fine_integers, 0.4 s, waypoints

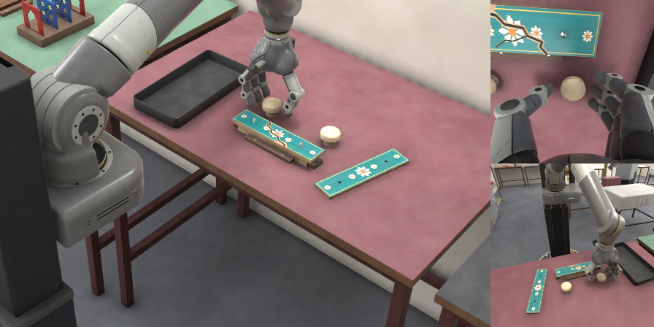R 729 107 838, 0 0 -100, -5 100 0, 69, tips 0 -47 176, 30 45 178, 0 45 178, -30 45 177. Base. Camera -556 -960 1988, 58 52 -63, 69 -73 3
72858,10715,83839,792,-31397,13,6912,0,-4720,17572,3034,4458,17772,0,4522,17804,-3034,4464,17748,0,0,0

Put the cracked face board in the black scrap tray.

71541,9369,87748,-2958,-31280,15,6973,0,-4737,17521,3034,4499,17776,0,4477,17759,-3034,4505,17752,-2,1,1
